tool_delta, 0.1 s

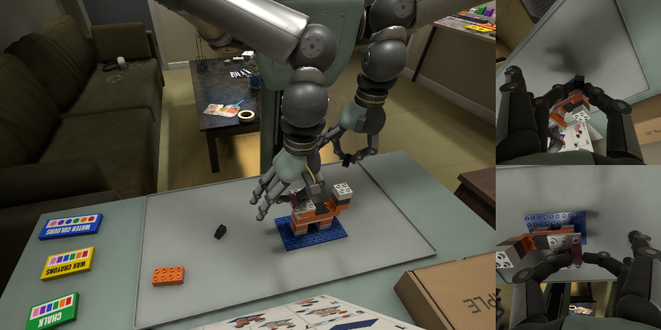R 87 430 380, 0 100 0, -97 0 -25, 12, tips 0 -17 129, 23 81 143, 0 13 130, -23 82 144. L 238 403 498, -5 100 2, 88 6 -47, 9, tips 0 14 144, 23 -89 140, 0 -12 146, -23 -82 144. Base. Camera 560, -2 65 76, 100 3 0

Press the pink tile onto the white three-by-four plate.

R500500494500500500510t500494500i500507496m500507500r500507496 L500500500500500500491t500477489i500500500m500537476r500500500 B500500500
